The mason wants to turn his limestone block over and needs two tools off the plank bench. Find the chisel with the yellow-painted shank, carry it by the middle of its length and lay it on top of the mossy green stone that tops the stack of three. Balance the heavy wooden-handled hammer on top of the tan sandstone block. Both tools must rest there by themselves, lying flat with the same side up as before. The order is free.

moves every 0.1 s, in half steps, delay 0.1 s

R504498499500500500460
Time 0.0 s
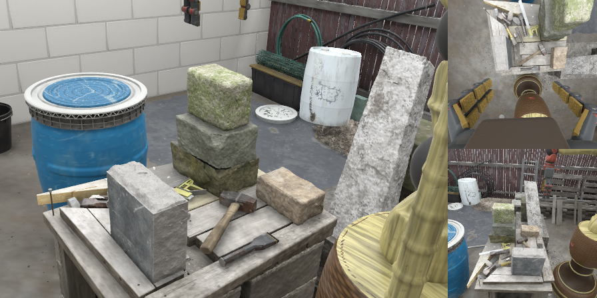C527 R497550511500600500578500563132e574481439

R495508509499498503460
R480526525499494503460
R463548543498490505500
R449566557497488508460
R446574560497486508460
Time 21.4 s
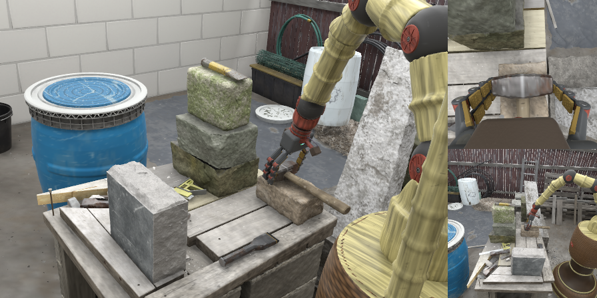C527 R557682576484596521578500562119e582531500

hold
R500506496500500500512
hold
hold
hold
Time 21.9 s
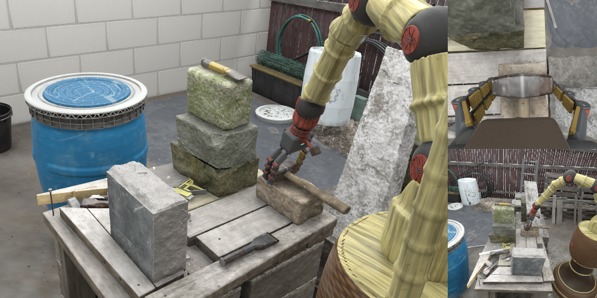C527 R557683576484596521578500562120e581531501

hold
hold
hold
hold
R502484495
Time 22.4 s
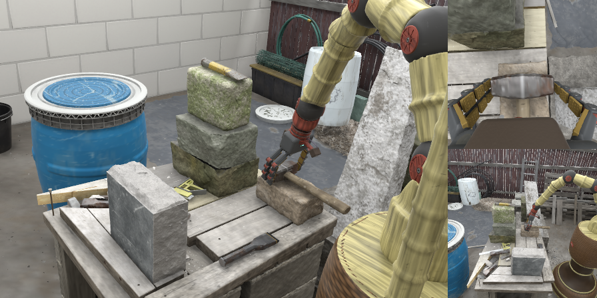C527 R557684576484597521578500562131e581532501

R505464491
R509436486
R513414480
R515402479
R517402478
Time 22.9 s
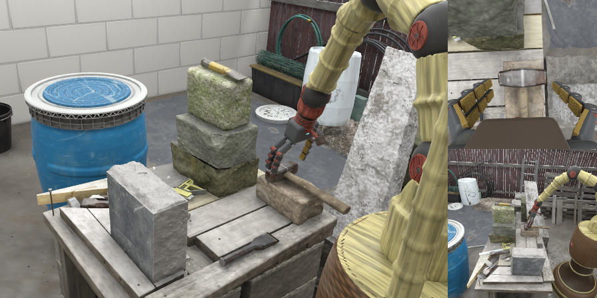C527 R560665572484596521578500562131e584519492

R516414481
R511430485
R507454491
R503478492
hold
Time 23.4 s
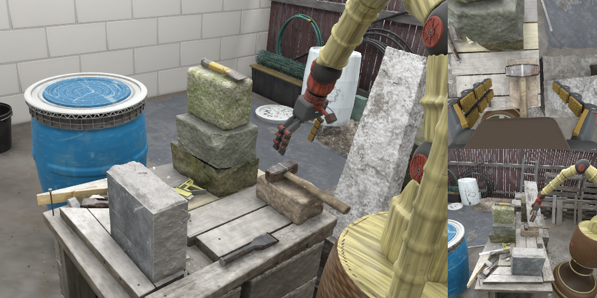C527 R562652569484596521578500562131e587509484

hold
hold
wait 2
R499496496
hold
hold
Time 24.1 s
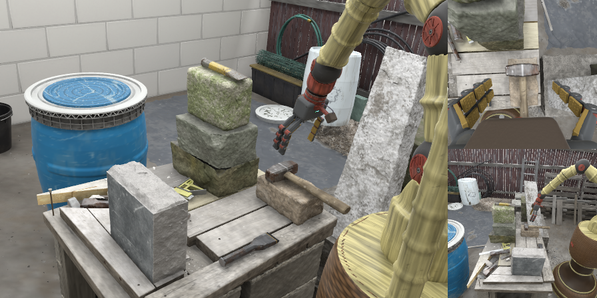C527 R562652569484597521578500562131e587509484

hold
hold
hold
hold
hold
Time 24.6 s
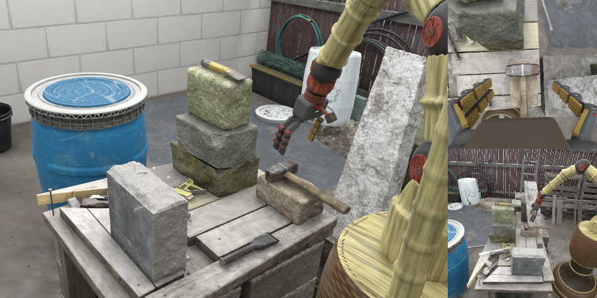C527 R562652569484597521578500562131e587509484

hold
hold
hold
hold
hold
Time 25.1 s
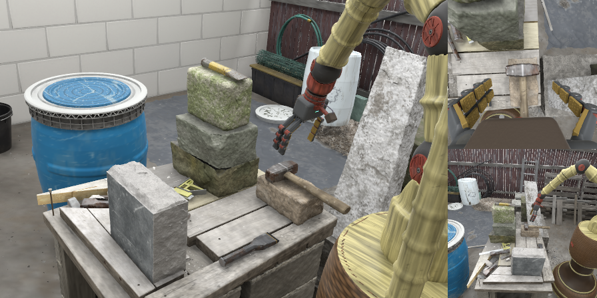C527 R562652569484597521578500562131e587509484

done
